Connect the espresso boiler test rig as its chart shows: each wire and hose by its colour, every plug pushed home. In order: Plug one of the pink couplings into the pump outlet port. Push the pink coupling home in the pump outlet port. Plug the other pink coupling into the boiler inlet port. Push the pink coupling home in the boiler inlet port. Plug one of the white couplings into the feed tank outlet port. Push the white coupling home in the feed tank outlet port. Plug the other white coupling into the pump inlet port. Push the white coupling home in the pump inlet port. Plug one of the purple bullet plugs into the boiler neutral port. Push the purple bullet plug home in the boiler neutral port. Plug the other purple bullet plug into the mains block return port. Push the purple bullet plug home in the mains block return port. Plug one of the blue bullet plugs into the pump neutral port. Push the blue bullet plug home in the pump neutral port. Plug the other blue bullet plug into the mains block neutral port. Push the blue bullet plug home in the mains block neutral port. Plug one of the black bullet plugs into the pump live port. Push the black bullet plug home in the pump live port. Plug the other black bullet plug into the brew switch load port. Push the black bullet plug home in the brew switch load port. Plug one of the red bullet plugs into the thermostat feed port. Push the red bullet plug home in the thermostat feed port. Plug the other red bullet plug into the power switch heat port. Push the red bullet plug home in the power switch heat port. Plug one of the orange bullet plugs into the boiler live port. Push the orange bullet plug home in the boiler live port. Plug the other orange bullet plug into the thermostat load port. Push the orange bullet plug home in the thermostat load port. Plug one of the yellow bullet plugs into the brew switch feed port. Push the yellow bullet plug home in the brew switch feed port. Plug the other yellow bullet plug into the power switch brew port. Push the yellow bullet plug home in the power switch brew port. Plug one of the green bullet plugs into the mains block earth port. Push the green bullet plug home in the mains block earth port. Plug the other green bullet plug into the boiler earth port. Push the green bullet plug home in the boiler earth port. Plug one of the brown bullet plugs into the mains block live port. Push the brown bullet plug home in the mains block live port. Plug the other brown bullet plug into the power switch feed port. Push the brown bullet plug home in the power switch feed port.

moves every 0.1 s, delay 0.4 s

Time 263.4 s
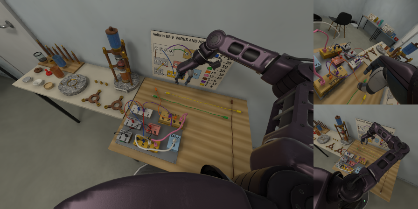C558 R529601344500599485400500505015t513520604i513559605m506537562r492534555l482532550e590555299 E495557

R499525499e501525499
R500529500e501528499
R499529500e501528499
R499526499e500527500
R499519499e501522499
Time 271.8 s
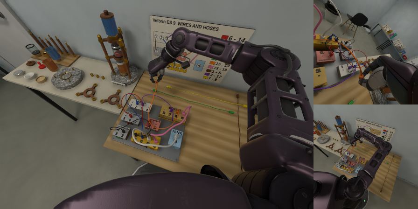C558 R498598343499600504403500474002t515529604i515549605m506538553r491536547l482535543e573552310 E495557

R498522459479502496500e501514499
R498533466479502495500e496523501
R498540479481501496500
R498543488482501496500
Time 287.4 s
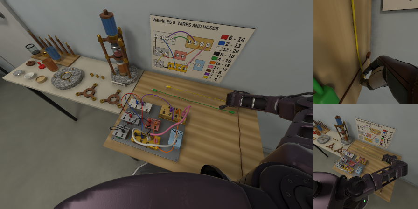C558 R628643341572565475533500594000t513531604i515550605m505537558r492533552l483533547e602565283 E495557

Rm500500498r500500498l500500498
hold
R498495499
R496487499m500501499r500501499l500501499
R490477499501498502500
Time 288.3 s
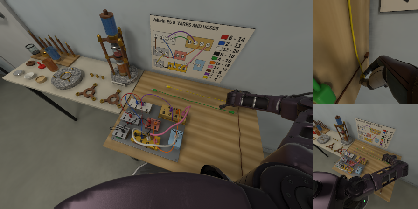C558 R627641340571566476533500595000t513531604i513550605m506537553r492534548l482533544e603565282 E495557

R458465499502485512500
R456466499501484513500
R455467499501484513500
R454470499500484513500
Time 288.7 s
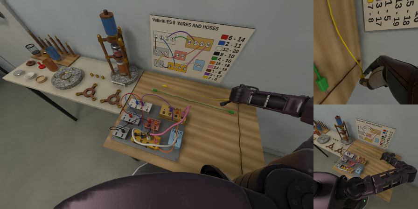C558 R616629340567574487519500598000t513531604i513550605m506538553r492535548l482534543e608558274 E495557

R453472499499485512500
R451475500498484512500
R450479500498484512500
R448483500497484513500
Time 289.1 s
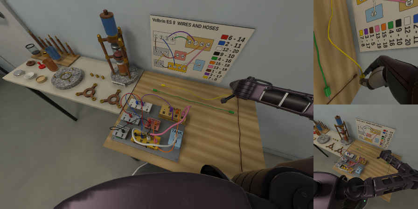C558 R599616340555584502498499600000t513531604i513550605m506538553r491535547l482535543e612554266 E495557

R447487500497485512500
R447490501496485512500
R447494501495485512500
R447496500495484512500
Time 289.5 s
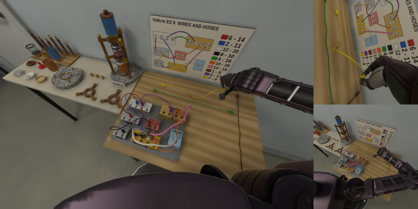C558 R580608341540591510477500597000t513531604i513550605m506538553r491535547l482535543e613553265 E495557

R447498498495484511500
R446499495494484511500
R446500493493485511500
R447500491493485510500
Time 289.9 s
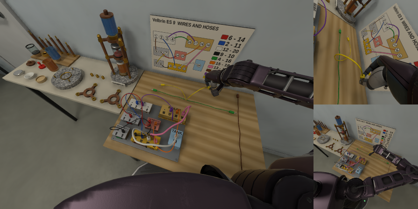C558 R559605341523597510458500591000t513531604i513550605m506538553r491535547l482535543e610552271 E495557

R448500488492485510500
R448500485492484509500
R448500484491484509500
R449500483491484509500
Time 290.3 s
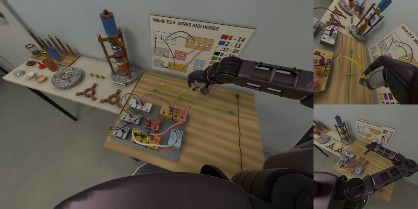C558 R539604339507600506441500580000t513531604i513550605m506538553r491535547l482535543e606552280 E495557

R449500481490485509500
R450500479490485508500
R450500478490485507500
R450500478490484506500
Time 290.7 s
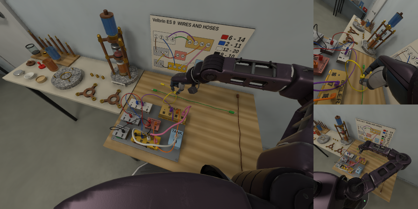C558 R519605333496600495425500566000t513531604i513550605m506538553r491535547l482535543e599553290 E495557

R450501477489484506500
R450501476489484505500e459482528
R451502476488485505500
R451502477489485504500
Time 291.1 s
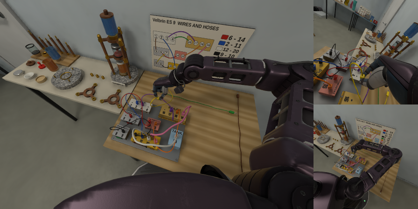C558 R500605325488597480413500550000t513531604i513550605m506538553r491535547l482535543e589555300 E495557

R451504476488485504500
R454504477489486503500
R458504479491488502500
R461504480492490501500e458513508
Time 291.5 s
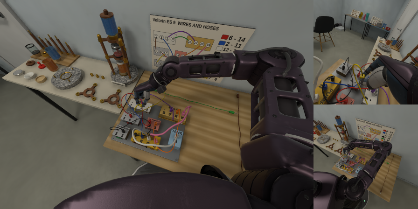C558 R483605316488593465406500533000t513531604i513550605m506538553r491535547l482535543e574552310 E495557

R463504481493491501500
R467507478492491501500
R471509475493491501500
R479516475493491500500
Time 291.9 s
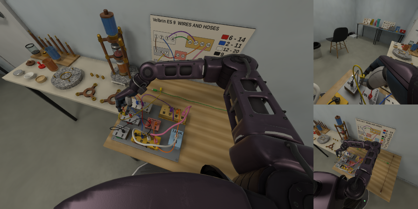C558 R464606306494586449401500513000t513531604i513550605m506538553r491535547l482535543e557560315 E495557

R487526481493491500500
R494534489494492500500
R498536497497496500500
R501531504e493516494
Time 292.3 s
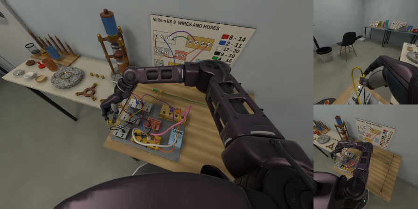C558 R453609298500580440400500500000t513531604i513550605m506538553r491535547l482535543e543566317 E495557

R504524510
R505514515
R505507515
R504502511
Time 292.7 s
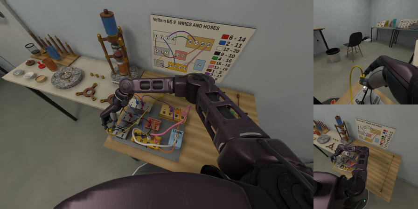C558 R450621294505575435400500492000t513531604i513550605m506538553r491535547l482535543e535577314 E495557

R502499505
hold
hold
hold
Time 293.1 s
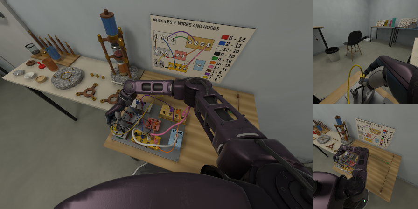C558 R452627299505576435400500492000t513531605i513550605m506538553r491535547l482535543e534580312 E495557

R499500502
R498501505
R497503505
R498504503
R498503500
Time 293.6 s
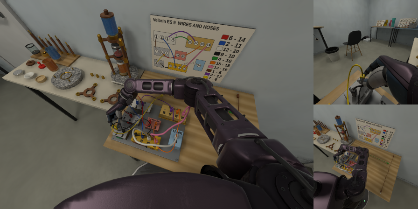C558 R453626301505576435400500492000t513531605i513550605m506538553r491535547l482535543e535580312 E495557

hold
hold
R500500500
hold
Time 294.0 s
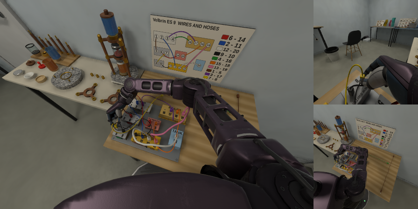C558 R452627302505576435400500492000t513531605i513550605m506538553r491535547l482535543e533580312 E495557

R499500497
R497500493
R496500489
R496500488
R496500488
R496500488
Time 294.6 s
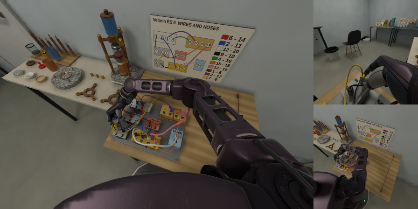C558 R452628302505576435400500492000t513531605i513550605m506538553r491535547l482535543e533581312 E495557

hold
R500499499
R503498506
R505497508
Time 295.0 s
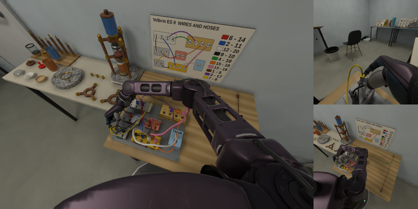C558 R451628299505576435400500492000t513531604i513550605m506538553r491535547l482535543e533581312 E495557

R506496508
R506495506
R504495504
hold
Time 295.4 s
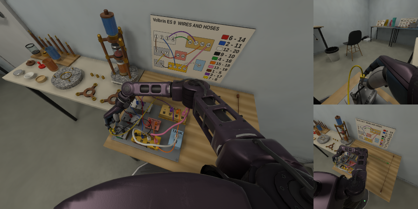C558 R450628298505576435400500492000t513531604i513550605m506538553r491535547l482535543e533581312 E495557

R500499500
hold
hold
R500503499
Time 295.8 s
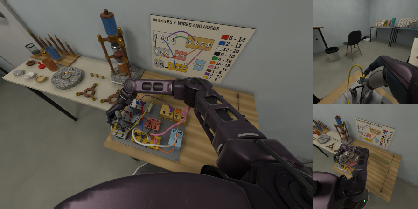C558 R453626300505576435400500492000t513531605i513550605m506538553r491535547l482535543e535580312 E495557

R501506499
R501506502
R502503504
R502501506e499498501
R501500506e498496502
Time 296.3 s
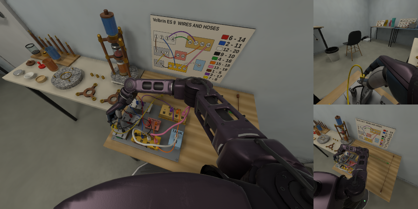C558 R453626301505576435400500492000t513531604i513550605m506538553r491535547l482535543e535580312 E495557

R499498502
R498497496
R498496492
R498496492
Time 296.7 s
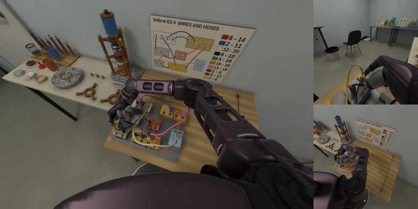C558 R453628302505576435400500492000t513531605i513550605m506538553r491535547l482535543e535581312 E495557

R498497494
hold
hold
hold
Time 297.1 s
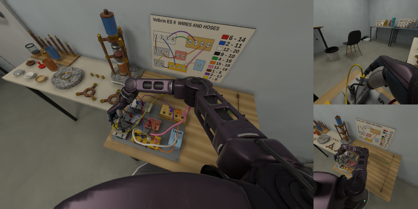C558 R453627302505576435400500492000t513531605i513550605m506538553r491535547l482535543e535580312 E495557

R499499494
R499500489
R500503490
R501505494
R500505498
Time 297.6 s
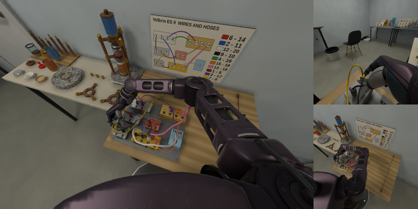C558 R453626301505576435400500492000t513531604i513550605m506538553r491535547l482535543e535579313 E495557

hold
R500501502
R502500505
R502500508
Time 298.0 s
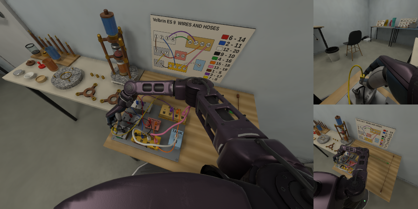C558 R453627298505576435400500492000t513531604i513550605m506538553r491535547l482535543e536580312 E495557

R502499509
R500499510
R500499509
R499497506
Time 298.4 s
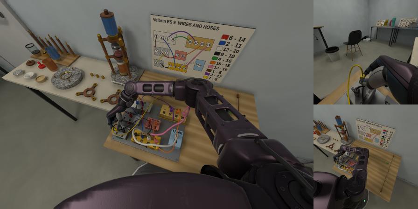C558 R453628299505576435400500492000t513531605i513550605m506538553r491535547l482535543e536581312 E495557

R499494502
R499493500
R499496497
R498498493
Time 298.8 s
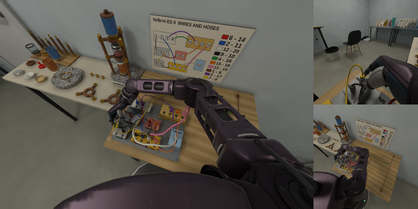C558 R454627302505576435400500492000t513531605i513550605m506538553r491535547l482535543e535581312 E495557

R497499489
R497500491
hold
hold
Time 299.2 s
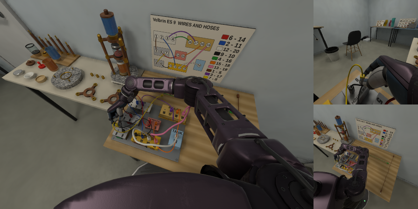C558 R453626303505576435400500492000t513531605i513550605m506538553r491535547l482535543e535580312 E495557

hold
hold
hold
R497500495
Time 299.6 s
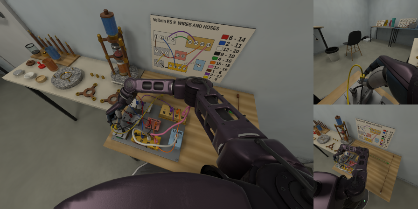C558 R453625300505576435400500492000t513531605i513550605m506538553r491535547l482535543e535580312 E495557

R494501491
R493504492
R495506495e495501499
R498506498e497500500
R500502500
R501500505
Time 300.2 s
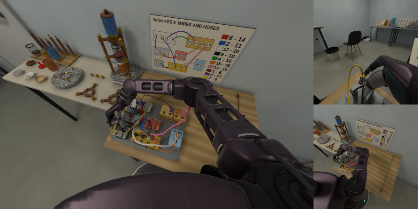C558 R452626299505576435400500492000t513531605i513550605m506538553r491535547l482535543e534580312 E495557

R503499510
R505500513
R506500515
R507500516
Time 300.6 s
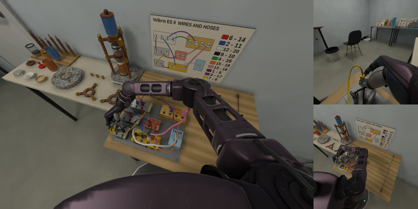C558 R451628298505576435400500492000t513531605i513550605m506538553r491535547l482535543e533580312 E495557

R507500516
R508500515
R509500513
R510500511
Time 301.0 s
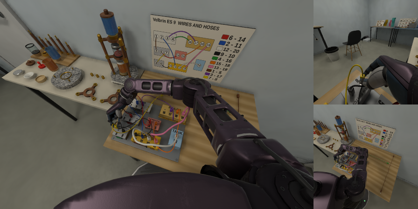C558 R452627302505576435400500492000t513531605i513550605m506538553r491535547l482535543e533580312 E495557

R509500508
R505499504
R501499500
R496499494
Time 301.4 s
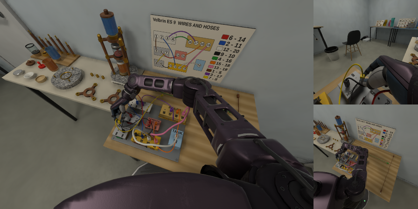C558 R456627309505576435400500492000t513531605i513550605m506538553r491535547l482535543e534580312 E495557

R491499488
R489498481
R489497478e499497501
R491496478
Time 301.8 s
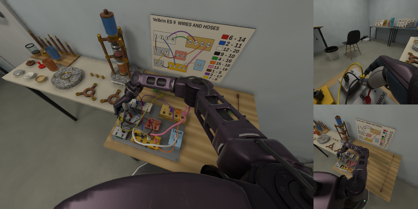C558 R458627311505576435400500492000t513531605i513550605m506538553r491535547l482535543e535580312 E495557

R493496481
R496498487
hold
hold
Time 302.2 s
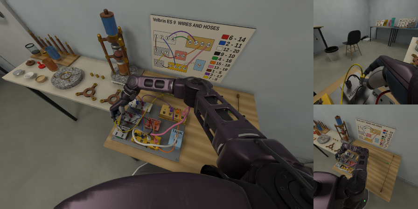C558 R455627305505576435400500492000t512531604i513550605m506538553r491535547l482535543e535580312 E495557

hold
hold
hold
R499499499499500500500
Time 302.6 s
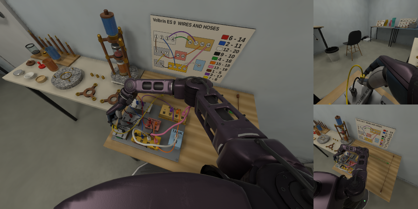C558 R453626300505576435400500492000t512531604i513550605m506538553r491535547l482535543e535580312 E495557

hold
R499501499
R499504499
R499505499
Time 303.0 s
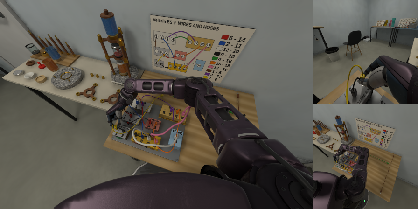C558 R453626300505576435400500492000t512531604i513550605m506538553r491535547l482535543e535580312 E495557

R500504499
R500503499
R500503499
R499503499
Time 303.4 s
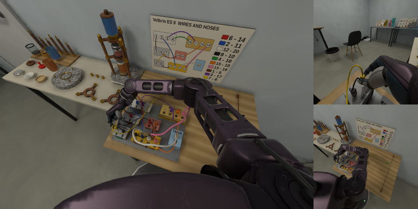C558 R452627300505575434400500492000t512531604i513550605m506538553r491535547l482535543e534580312 E495557

R499503499
hold
R500501499
hold
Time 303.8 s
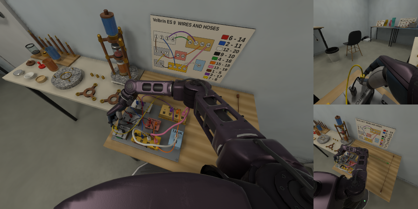C558 R453628300505575434400500492000t513531604i513550605m506538553r491535547l482535543e534581312 E495557

hold
hold
hold
R499501499
